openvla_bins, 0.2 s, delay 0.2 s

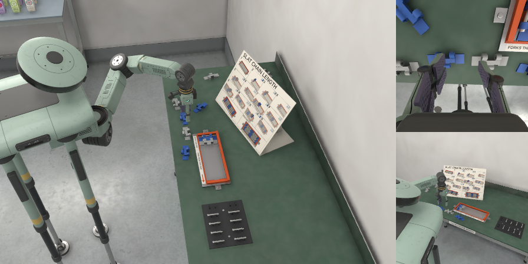R -54 -87 2001, 1 69 72, 18 71 -68, 57. Base. Camera 2349, -1 -68 -73

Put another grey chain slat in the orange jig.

114 104 156 127 126 126 120 128 128 128
